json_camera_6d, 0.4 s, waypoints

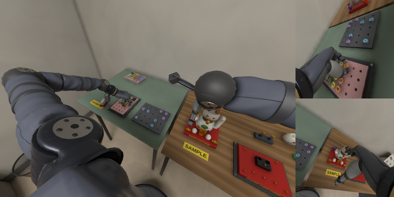R 195 61 415, 0 72 69, 67 -51 53, 96, tips 15 -12 123, 21 106 124, 4 106 125, -13 107 122, -28 104 102. L -153 50 767, 3 72 70, -97 19 -16, 6, tips 15 -32 124, 15 -62 126, 6 -45 62, -10 -42 56, -22 -42 51. Base. Camera 601, 0 -72 -69
{"right": {"position": [0.195, 0.061, 0.415], "rotation": [-0.740, -0.466, 0.486, 0.673, -0.512, 0.534], "gripper": 0.096, "thumb": [0.015, -0.012, 0.123], "index": [0.021, 0.106, 0.124], "middle": [0.004, 0.106, 0.125], "ring": [-0.013, 0.107, 0.122], "little": [-0.028, 0.104, 0.102]}, "left": {"position": [-0.153, 0.050, 0.767], "rotation": [0.244, 0.672, -0.700, -0.969, 0.190, -0.156], "gripper": 0.006, "thumb": [0.015, -0.032, 0.124], "index": [0.015, -0.062, 0.126], "middle": [0.006, -0.045, 0.062], "ring": [-0.010, -0.042, 0.056], "little": [-0.022, -0.042, 0.051]}, "base": [0.000, 0.000, 0.000]}

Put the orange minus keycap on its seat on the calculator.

{"right": {"position": [0.195, 0.061, 0.415], "rotation": [-0.740, -0.466, 0.486, 0.673, -0.512, 0.534], "gripper": 0.096, "thumb": [0.015, -0.012, 0.123], "index": [0.021, 0.106, 0.124], "middle": [0.004, 0.106, 0.125], "ring": [-0.013, 0.107, 0.122], "little": [-0.028, 0.104, 0.102]}, "left": {"position": [-0.146, 0.043, 0.754], "rotation": [0.244, 0.671, -0.700, -0.969, 0.189, -0.157], "gripper": 0.013, "thumb": [0.015, -0.027, 0.124], "index": [0.015, -0.066, 0.126], "middle": [0.006, -0.044, 0.063], "ring": [-0.011, -0.042, 0.056], "little": [-0.021, -0.041, 0.052]}, "base": [0.000, 0.000, 0.000]}
